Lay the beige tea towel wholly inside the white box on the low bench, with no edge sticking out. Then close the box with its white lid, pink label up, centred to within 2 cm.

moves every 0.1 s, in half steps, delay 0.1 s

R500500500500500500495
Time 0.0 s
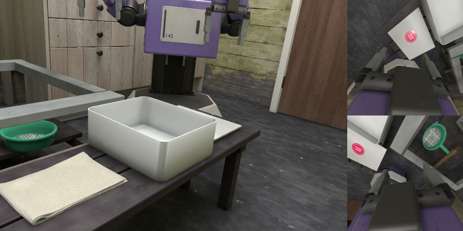C519 R444505473500600500401500489094e401455545 L537514467500600500401500489094e561445547

R500502492497500500500
R501508476493500499494
R501518448486498497500
R503528418476498496495
R503538390467496496500e508530460
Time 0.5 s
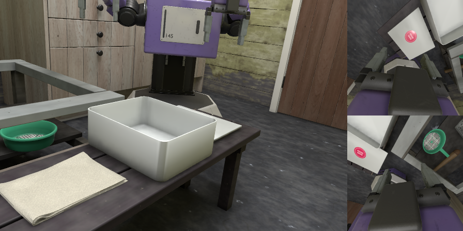C519 R444508466501600493401500488078e402456542 L537514467500600500401500489094e561445546

R501542371462496496494e511536455
R503544361459496493500e513540451
R503546359456496493495e517540452
R504546357456498493500e520542452
R501544357455498494495e525546449
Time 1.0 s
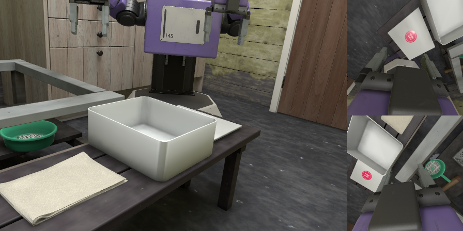C519 R445517436506594466401501485067e406464531 L537514467500600500401500489094e561445547

R503542356456496493500
R501542357455496494494
R503542359455496494500
R503542359455496494500
R503538364456496493500
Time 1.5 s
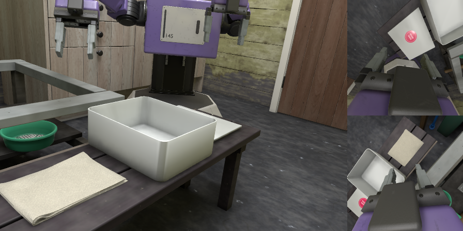C519 R446527406511579439402500482056e416476519 L537514467500600500401500489094e561445547

R503536373459496493500
R501530397466498494500
R501522425475500497500
R500512455483500497500
R500504477
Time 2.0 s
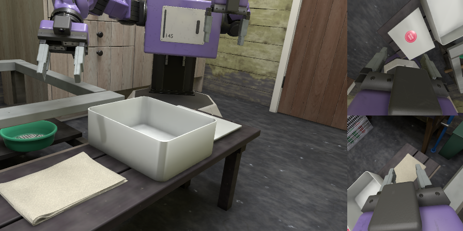C519 R447533385516563424402500480056e431493510 L537514467500600500401500489094e561445547

hold
hold
R500500500
hold
hold
hold
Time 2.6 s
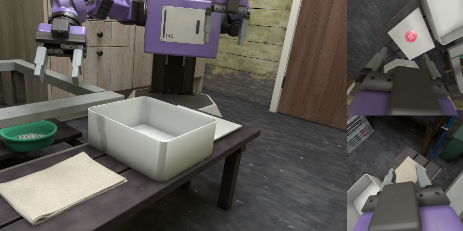C519 R447534384516561423402500480056e432494510 L537514467500600500401500489094e561445546

R500502500 L500502500
R500512500e500514500 L500512500e500512500
R500526500e500530500 L500526500e500526500
R500542500e500544500 L500542500e500542500
R500554500e500552500 L500554500e500550500
R500562500e500556500 L500562500e500554500
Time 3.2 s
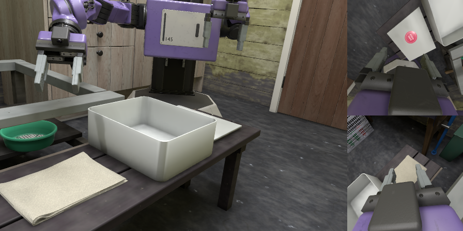C519 R446540384516562423402500480056e432500510 L537520467500600500401500489094e561451546

R501560501e500556500 L500560500e500554500
R500558500e500556500 L500558500e500552500
R500550500e500550500 L500550500e500550500
R500550500e500550500 L501550501e500548500
R500546500e500548500 L500546500e500548500
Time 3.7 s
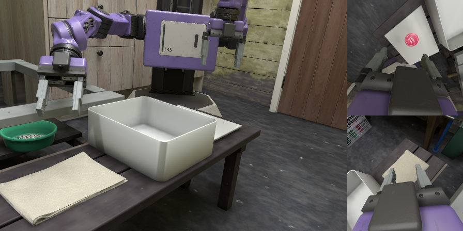C519 R446552384516562423402500480056e432512510 L537533467500600500401500489094e561462546

R501546501e500548500 L500548500e500548500
R500546500e500548500 L500544500e500548500
R500546500e500548500 L500546500e500548500
R500546500e500548500 L500546500e500548500
R500548500e500548500 L500548500e500548500
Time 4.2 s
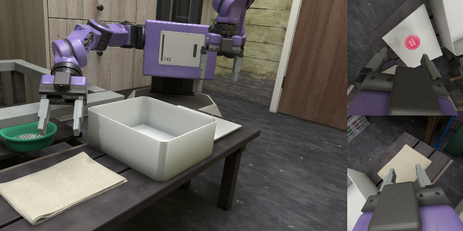C519 R447563384516562423402500480056e432523510 L537543467500600500401500489094e561473546

R500546500e500548500 L500548500e500548500
R500546500e500548500 L501548501e500548500
R500544500e500546500 L500546500e501548501
R500540500e500544500 L500538500e500548503
R500526500e500534500 L500526500e500538503
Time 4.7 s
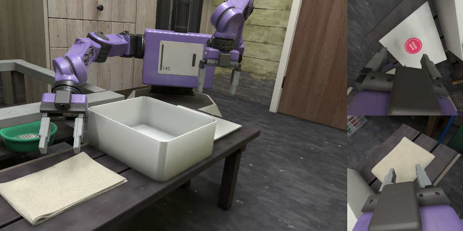C519 R447573384516561423402500480056e432533510 L537553467500600500401500489094e561483546

hold
hold
hold
hold
hold
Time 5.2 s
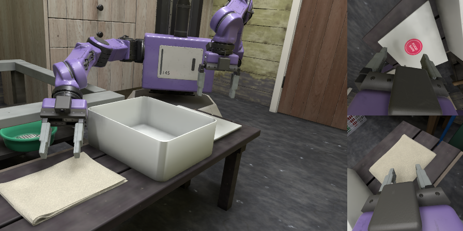C519 R446574384516562423402500480056e432535510 L537555467500600500401500489094e561486547

hold
R500506500
R501518501
R503526500
R503524500501502501500
hold
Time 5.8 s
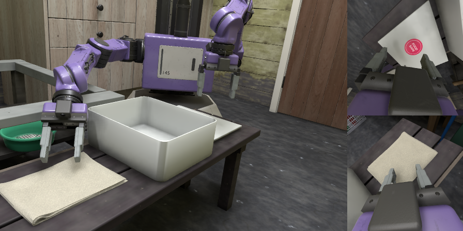C519 R447578384516562423402500480056e433537510 L537555467500600500401500489094e561486547

R500500500
R497500500
R499502501
R500504500
R500504500
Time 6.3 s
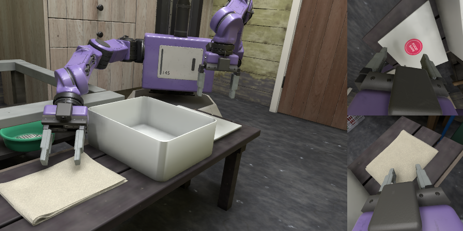C519 R447579384515562423402500481056e433537510 L537555467500600500401500489094e561486547

R501502499499500499491
R500502500
R500502500500500500491
hold
R500500500500500500491
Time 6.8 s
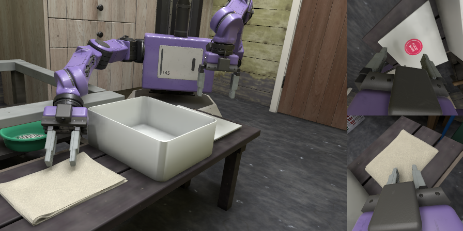C519 R447579384515562423402500481038e433537510 L537555467500600500401500489094e561486547

hold
R499500501499500501491
hold
R501500501500500500492
hold
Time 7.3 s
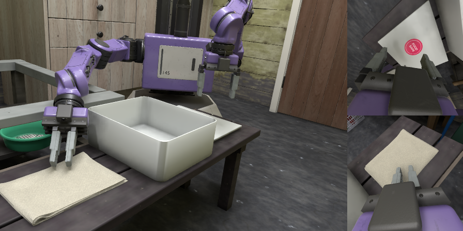C519 R447579384515561423402499481012e432537510 L537555467500600500401500489094e561486547

R501498499500500500495
hold
R500500500500500500497
R500504500
hold
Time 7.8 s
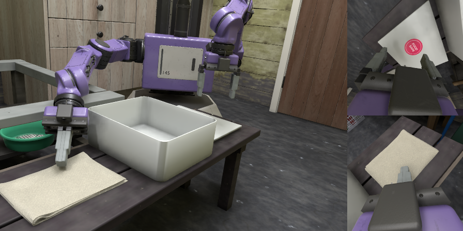C519 R447579384515562423402500481000e432537510 L537555467500600500401500489094e561486547

R500504500
hold
hold
hold
R500498500500500500540
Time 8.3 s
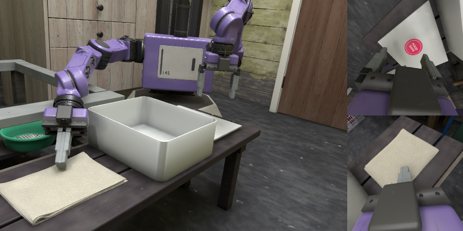C519 R447580384515562423402500481000e433537510 L537555467500600500401500489094e561486547

R500500500500500500540
R500500500500500500540
R500504500500500500516
R500504500
R500508500
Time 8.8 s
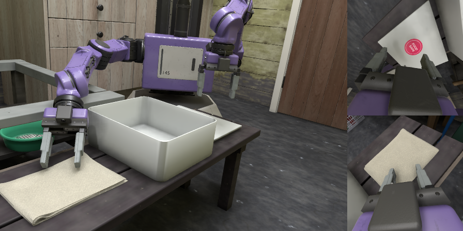C519 R447580384515562423402500481056e433538510 L537555467500600500401500489094e561486547

R500510500
R500510500
R500510500
hold
R500508500
hold
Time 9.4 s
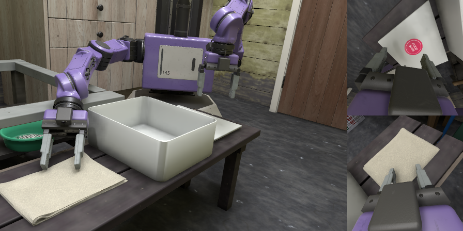C519 R447581384515561422402500481056e433538510 L537555467500600500401500489094e561486546

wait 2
R500508500501500501491
hold
R500510500501500501491
hold
R499508501501500501491
